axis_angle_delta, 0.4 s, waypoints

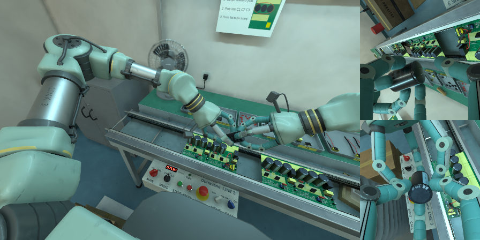R 442 -10 344, -1 75 -66, 67 -49 -57, 29, tips 0 -22 146, 20 11 146, -20 11 146. L 443 29 316, 0 -76 -65, 1 65 -76, 48, tips 0 32 146, 27 -16 146, -28 -16 146. Base. Head 22 42. Camera 104 74 672, 68 26 -68, 38 -93 3

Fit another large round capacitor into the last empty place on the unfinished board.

right position: 0.0 0.0 0.0; gripper: 1.4; thumb: 0.0 1.3 -0.6; index: -2.0 -0.9 -1.0; middle: 2.0 -1.1 -1.1
left position: -0.1 2.3 2.0; rotation: 0.58 -0.81 -0.01 0.1; gripper: 5.0; thumb: 0.0 0.1 0.0; index: 0.1 -0.1 0.0; middle: -0.1 -0.1 0.0
base: 0.0 0.0 0.0
head: -0.1 0.0
